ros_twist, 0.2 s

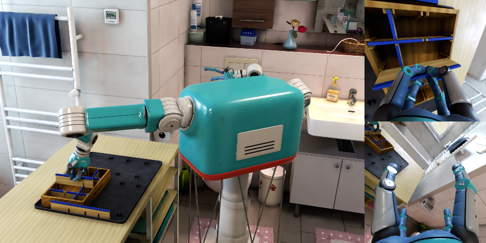R 441 -120 1200, 59 75 -30, 79 -61 1, 126, tips 0 -73 123, 72 0 123, 0 72 123, -72 0 123. L 366 564 893, 23 27 -94, -12 96 25, 4, tips 0 9 123, 9 0 123, 0 -9 122, -8 0 123. Base. Camera -1138 797 1754, 83 -41 -38, -43 -90 1

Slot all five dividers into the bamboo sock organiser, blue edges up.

right_twist: {linear: {x: 0.000, y: 0.000, z: 0.000}, angular: {x: 0.00, y: 0.00, z: 0.00}}
right_gripper: {position: 0.126}
right_thumb: {thumb_x: 0.000, thumb_y: 0.000, thumb_z: 0.000}
right_index: {index_x: 0.000, index_y: 0.000, index_z: 0.000}
right_middle: {middle_x: 0.000, middle_y: 0.000, middle_z: 0.000}
right_ring: {ring_x: 0.000, ring_y: 0.000, ring_z: 0.000}
left_twist: {linear: {x: -0.005, y: -0.005, z: -0.016}, angular: {x: 0.05, y: -0.05, z: 0.00}}
left_gripper: {position: 0.000}
left_thumb: {thumb_x: 0.000, thumb_y: 0.000, thumb_z: 0.000}
left_index: {index_x: 0.000, index_y: 0.000, index_z: 0.000}
left_middle: {middle_x: 0.000, middle_y: 0.000, middle_z: 0.000}
left_ring: {ring_x: 0.000, ring_y: 0.000, ring_z: 0.000}
cmd_vel: {linear: {x: 0.000, y: 0.000}, angular: {z: 0.00}}
